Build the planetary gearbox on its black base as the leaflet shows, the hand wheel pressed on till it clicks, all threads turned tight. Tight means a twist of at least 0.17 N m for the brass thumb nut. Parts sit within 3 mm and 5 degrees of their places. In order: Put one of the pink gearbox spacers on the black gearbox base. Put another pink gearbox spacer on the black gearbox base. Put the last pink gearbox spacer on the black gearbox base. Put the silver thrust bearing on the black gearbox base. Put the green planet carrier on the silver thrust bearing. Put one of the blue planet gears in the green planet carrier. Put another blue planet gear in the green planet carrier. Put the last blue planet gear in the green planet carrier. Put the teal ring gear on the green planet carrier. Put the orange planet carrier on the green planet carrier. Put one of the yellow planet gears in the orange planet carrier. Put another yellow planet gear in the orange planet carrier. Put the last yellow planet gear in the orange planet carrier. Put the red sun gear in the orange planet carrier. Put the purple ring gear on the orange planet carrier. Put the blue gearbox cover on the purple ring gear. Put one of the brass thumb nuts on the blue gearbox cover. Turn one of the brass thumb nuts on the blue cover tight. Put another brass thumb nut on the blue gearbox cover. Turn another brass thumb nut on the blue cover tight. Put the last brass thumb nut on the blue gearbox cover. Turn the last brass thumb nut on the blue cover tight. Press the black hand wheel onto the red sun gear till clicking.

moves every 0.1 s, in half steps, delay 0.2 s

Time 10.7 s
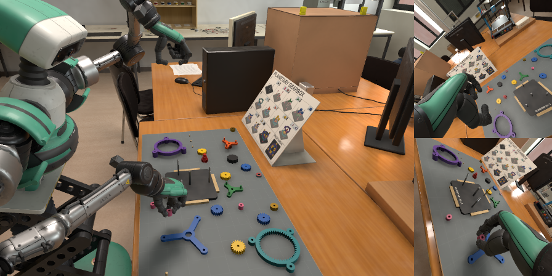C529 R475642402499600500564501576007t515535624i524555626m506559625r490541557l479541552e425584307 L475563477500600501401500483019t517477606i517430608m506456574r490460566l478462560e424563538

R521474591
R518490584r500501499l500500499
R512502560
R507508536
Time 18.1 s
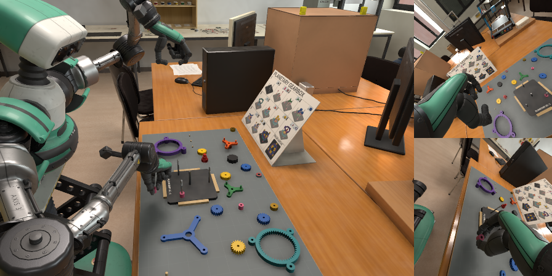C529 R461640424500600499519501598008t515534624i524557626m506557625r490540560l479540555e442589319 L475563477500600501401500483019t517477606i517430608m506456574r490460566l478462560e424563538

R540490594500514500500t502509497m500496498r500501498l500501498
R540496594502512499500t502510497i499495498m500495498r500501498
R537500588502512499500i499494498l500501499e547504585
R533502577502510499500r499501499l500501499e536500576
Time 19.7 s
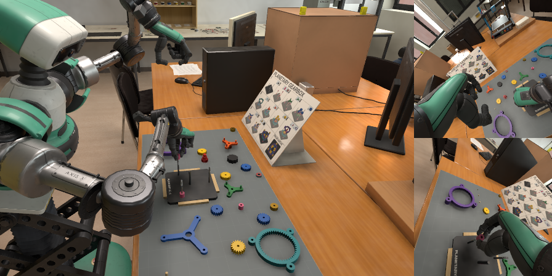C529 R477635459499600501534499594007t515534624i524556625m506556625r490542556l478541551e465592352 L475563478500600501401500483019t517477606i517430608m506456574r490460566l478462560e424564538

R498508501
hold
hold
hold
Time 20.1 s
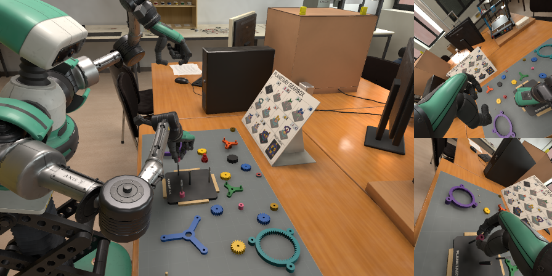C529 R477637459498600504534497594007t515534624i524556625m506556625r490542556l478541551e464594350 L475563478500600501401500483019t517477606i517430608m506456574r490460566l478462560e424564538

R500518500
R500538500
R500552500
R500556500
R500552500
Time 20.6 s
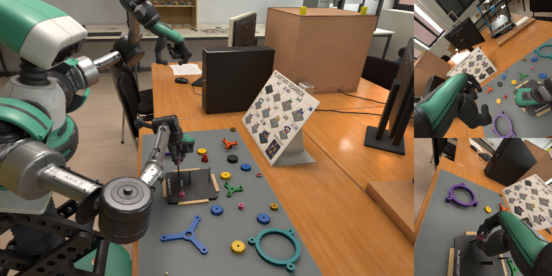C529 R477641459498600504534497594007t515534624i524556625m506556625r490542556l478541551e463596350 L475563477500600501401500483019t517477606i517430608m506456574r490460566l478462560e424564538

R500542500
R500524500
hold
hold
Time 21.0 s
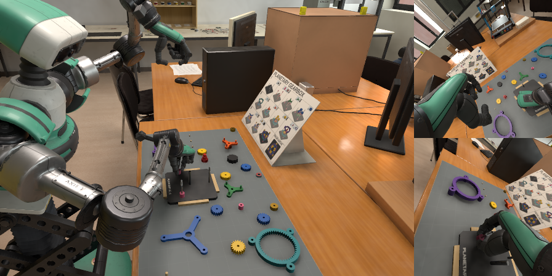C529 R477652459498600503534497594007t515534624i524556625m506556625r490542556l478541551e462601350 L475563477500600501401500483019t517477606i517430608m506456574r490460566l478462560e424564538

hold
R499498498t501505499i499497499m500498499
Rt500499500i500499500m500499500
R500496500i500501500m500501500
R500496500t500499500i500502500m500502500
R500484500t500498500i500503500m500503500e504486500
R500468500t500497500i500503500m500503500
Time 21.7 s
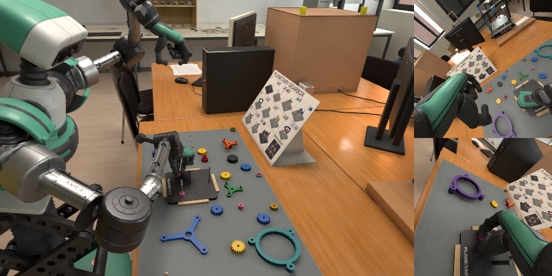C529 R477653459498600504534497594009t515532624i524557626m506557625r490542556l478541551e462601350 L475563477500600501401500483019t517477606i517430608m506456574r490460566l478462560e424564538

R500442500t500492500i500510500m500509500r500500503l500500502
R501422497t500488500i500514500m500514500r500499504l500499503
R516418487500502500500t501491500r500498507l501497504
R536430472498504501500l501498505
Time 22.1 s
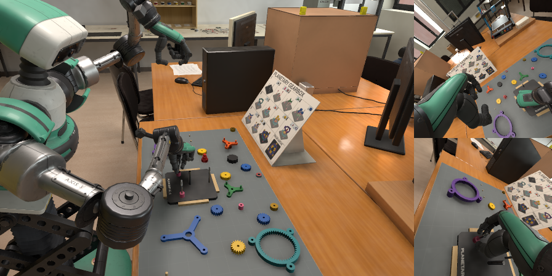C529 R477646459498600504534497594018t514529624i524562626m506562625r490542557l478541552e463598350 L475563477500600501401500483019t517477606i517430608m506456574r490460566l478462560e424564538

R559458455498506501500r500500504l500500503
R575484442498506501500r500500502l500501503e487482464
R584498436498508501500r500500502l500500502
R586500436497508499500
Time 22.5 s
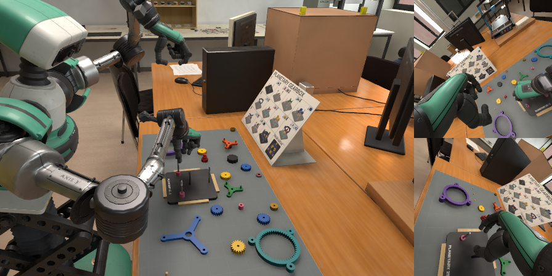C529 R484632454499600503537498593038t515520624i524573626m506574625r490541563l478539557e463591346 L475563478500600501401500483019t517477606i517430608m506456574r490460566l478462560e424564538

R584500436497508499500r500500501
R583500435497508499500l501500501
R582502437497510499500
R582508437497510499500
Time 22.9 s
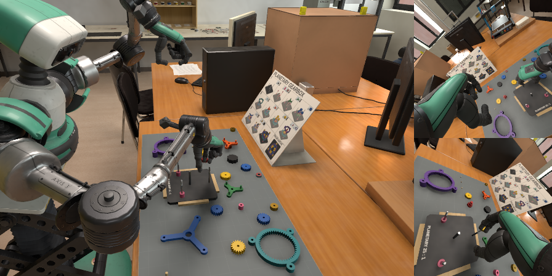C529 R502632440499600502542499591039t515519624i524573626m506574625r490541565l478539559e460590340 L475563477500600501401500483019t517477606i517430608m506456574r490460566l478462560e424563538

R577524441499508498500e495502493
R572544444499506498500
R559558454497506499500
R544564466
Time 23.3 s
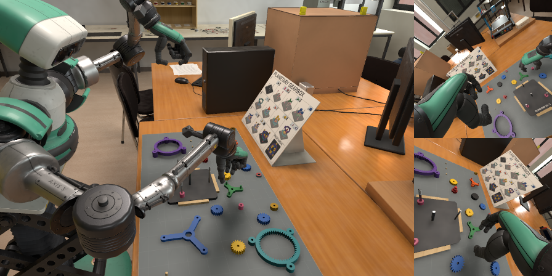C529 R519634427499600501548500588039t515519624i524573626m506574625r490541566l479539560e459590338 L475563477500600501401500483019t517477606i517430608m506456574r490460566l478462560e424563538

R526554480
R511540491
R501520497
hold
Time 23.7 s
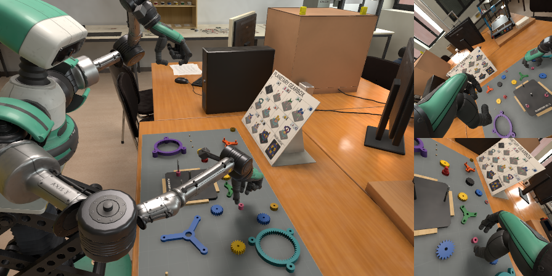C529 R529647419499600500550501587039t515519624i524573626m506574625r490541566l479539560e459594340 L475563477500600501401500483019t517477606i517430608m506456574r490460566l478462560e424563538

hold
hold
hold
R502512504500502500500t500505500i500494500m500495500
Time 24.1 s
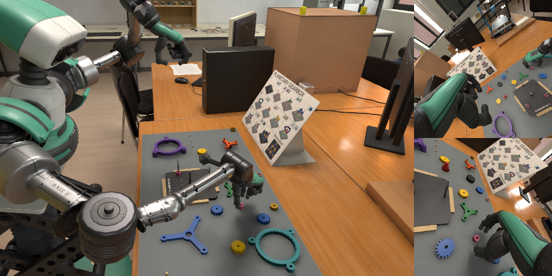C529 R529649419499600500550501587039t515519624i524573626m506574625r490541566l479539560e459596340 L475563477500600501401500483019t517477606i517430608m506456574r490460566l478462560e424563538

R500524506
R500530504i500494500m500495500
R498524501t500504500i500494500m500495500
R500514500499500498500i500494500m500495500
Rt500504500i500494500m500495500
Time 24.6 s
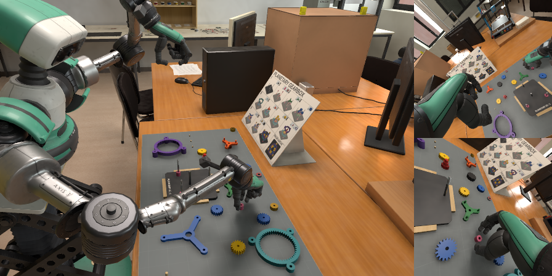C529 R529653420499600500550501586029t515524624i524568626m506569625r490541566l479539560e459597341 L475563477500600501401500483019t517477606i517430608m506456574r490460566l478462560e424563538

Rt499504500i500494500m500495500
Rt499504500i500494500m500495500
Rt500504500i500493500m500495500
Rt500504500i500493499m500495500
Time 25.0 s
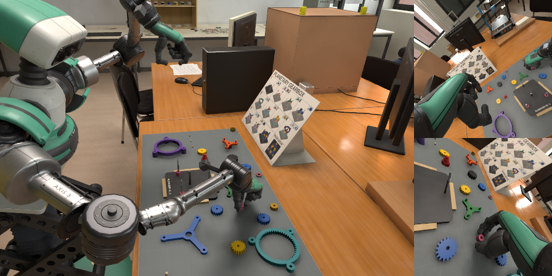C529 R529655420500600499550501586018t515528624i524560626m506562625r490541566l479539560e459598341 L475563477500600501401500483019t517477606i517430608m506456574r490460566l478462560e424563538

Rt500504500i499494499m500495500
Rt500499500i499498500m500495500
Rt501503499i499498499m500499499
R499498498t501509498i499496498m500498498r500500499l500500499
